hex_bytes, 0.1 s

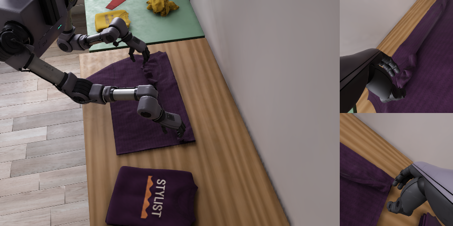R 4 1273 1010, 0 100 0, 98 0 18, 40, tips 15 19 124, 23 74 126, 5 75 125, -13 75 122, -34 75 109. L -172 1273 1494, 0 100 0, -98 0 20, 40, tips 15 -19 124, 23 -75 125, 5 -74 125, -13 -74 121, -34 -75 109. Base. Camera 1370, 0 75 66, 100 0 0

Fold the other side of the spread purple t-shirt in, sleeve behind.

80080080080080080094880080080080080080080080080080080080080080080080080080080080080094C8008008008008008008008008008008008008008008006DC75380C
